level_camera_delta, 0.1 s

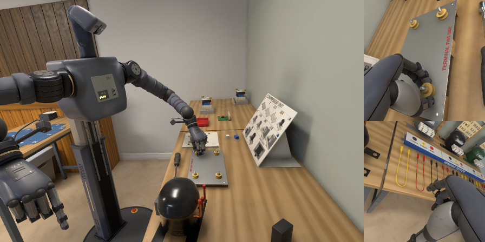R -319 309 340, 0 100 0, 88 0 -48, 72, tips 15 -12 123, 15 105 124, 6 43 74, -10 40 66, -22 39 60. L 41 504 944, 0 100 0, -47 1 88, 20, tips 14 -29 124, 24 -64 126, 5 -63 125, -10 -42 56, -22 -42 51. Base. Camera 538, -3 32 95, 100 8 0

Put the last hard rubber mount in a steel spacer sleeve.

R500500500500500500499t500500500i500500500m500500500r500500501l500500500 L500499501500500500503t500501500i500497500m500497500r500500501l500500500 B500500500
